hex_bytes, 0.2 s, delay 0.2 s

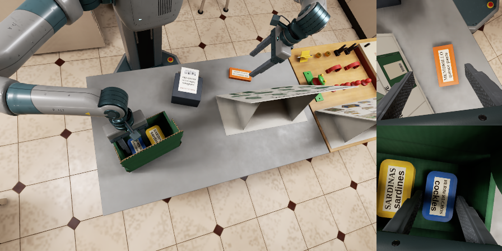R -97 741 140, 14 96 -25, -87 0 -49, 63. L 373 647 488, -26 96 3, 13 0 99, 94. Base. Camera 769, 13 95 29, 99 -14 0

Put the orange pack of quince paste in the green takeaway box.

6EC86966B8008008008197A282797780280A7D9577800800800
